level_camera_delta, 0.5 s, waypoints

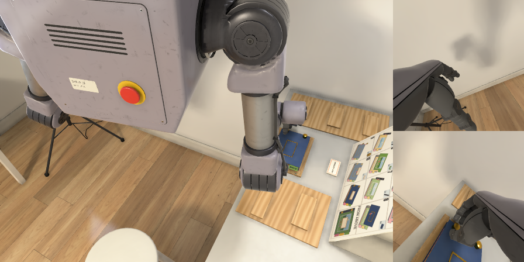R 305 838 787, 2 100 4, 39 -5 92, 20, tips 17 30 124, 22 66 125, 5 66 125, -11 40 66, -27 38 59. L -374 726 1042, 0 100 0, -29 0 -96, 96, tips 15 12 123, 26 -105 124, 5 -106 125, -16 -106 122, -40 -102 103. Base. Camera 1619, -4 73 69, 100 5 0

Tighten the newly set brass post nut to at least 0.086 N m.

R501502498501459500493t498503500i500496499m500497500r500501499l500500500 L500500500t500500500i500500500m500500500 B500500500
